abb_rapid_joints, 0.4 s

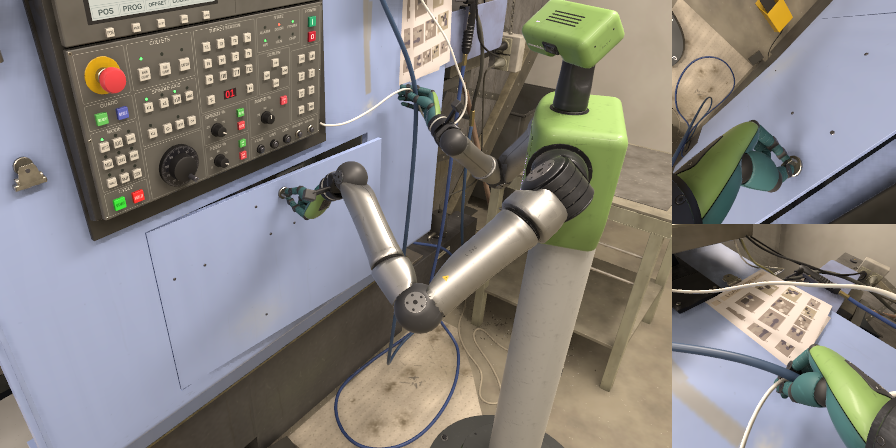R joints 26 31 -39 137 -66 -91 137, 486 -249 585, 96 -3 27, -10 -96 26, 0, tips 15 49 124, 22 54 126, 5 45 124, -12 47 122, -28 49 109. L joints 45 40 -37 111 -139 69 21, 654 176 431, 91 -41 -1, -1 -5 100, 0, tips 16 -40 124, 17 -54 125, 7 -45 63, -10 -43 56, -22 -42 51. Camera 99 1254 1069, 32 -80 -51, -93 -36 -1
T_ROB_R: MoveAbsJ [26.1,30.7,-39.3,137.0,-66.3,-91.2,136.7], vmax, fine, tool0;
T_ROB_R: g_MoveTo 0.0;
T_ROB_R: Set_thumb [15.1,49.3,123.7];
T_ROB_R: Set_index [21.7,54.1,126.4];
T_ROB_R: Set_middle [4.8,44.7,124.2];
T_ROB_R: Set_ring [-12.3,46.9,121.9];
T_ROB_R: Set_little [-28.1,49.0,109.4];
T_ROB_L: MoveAbsJ [45.1,40.4,-36.8,110.5,-138.7,69.4,20.7], vmax, fine, tool0;
T_ROB_L: g_MoveTo 0.0;
T_ROB_L: Set_thumb [15.6,-39.5,123.9];
T_ROB_L: Set_index [16.7,-53.6,124.7];
T_ROB_L: Set_middle [6.6,-44.8,62.9];
T_ROB_L: Set_ring [-10.5,-43.4,56.0];
T_ROB_L: Set_little [-21.8,-41.6,51.1];

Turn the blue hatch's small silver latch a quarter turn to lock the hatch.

T_ROB_R: MoveAbsJ [26.1,30.7,-39.2,137.2,-66.1,-91.2,136.5], vmax, fine, tool0;
T_ROB_R: Set_thumb [20.5,84.7,102.5];
T_ROB_R: Set_index [18.7,30.1,115.1];
T_ROB_R: Set_middle [4.7,36.5,119.2];
T_ROB_R: Set_little [-27.9,48.9,109.4];
T_ROB_L: MoveAbsJ [46.3,38.4,-37.6,108.8,-140.7,70.2,21.9], vmax, fine, tool0;
T_ROB_L: g_MoveTo 0.4;
T_ROB_L: Set_thumb [18.8,-74.6,104.9];
T_ROB_L: Set_index [23.8,-19.0,101.9];
T_ROB_L: Set_middle [6.6,-44.8,62.8];
T_ROB_L: Set_ring [-10.7,-43.6,55.7];
T_ROB_L: Set_little [-20.9,-41.8,51.8];
